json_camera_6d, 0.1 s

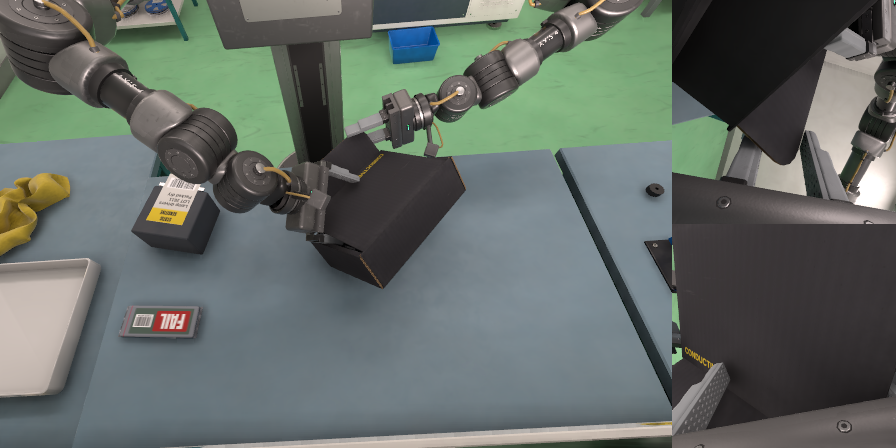R 25 -27 610, 76 16 64, -8 99 -15, 109. L 35 -175 663, -94 33 9, -22 -38 -90, 33. Base. Camera 614, -5 -48 -88
{"right": {"position": [0.025, -0.027, 0.610], "rotation": [0.650, -0.057, -0.758, -0.083, 0.986, -0.145], "gripper": 0.109}, "left": {"position": [0.035, -0.175, 0.663], "rotation": [0.259, 0.865, -0.430, -0.224, -0.380, -0.898], "gripper": 0.033}, "base": [0.000, 0.000, 0.000]}

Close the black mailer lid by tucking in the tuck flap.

{"right": {"position": [0.026, -0.016, 0.629], "rotation": [0.685, -0.087, -0.723, -0.072, 0.980, -0.187], "gripper": 0.106}, "left": {"position": [0.039, -0.166, 0.652], "rotation": [0.268, 0.853, -0.448, -0.308, -0.365, -0.879], "gripper": 0.028}, "base": [0.000, 0.000, 0.000]}
